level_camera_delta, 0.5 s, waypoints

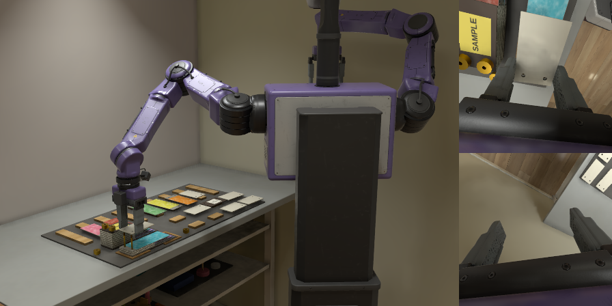R 336 216 1935, 0 100 0, -100 0 -1, 94. L -296 588 1515, 0 100 0, 81 0 -59, 55. Base. Camera 678, 0 24 97, 100 1 0

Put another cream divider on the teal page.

R501500500 L498504497500504500492 B500500500
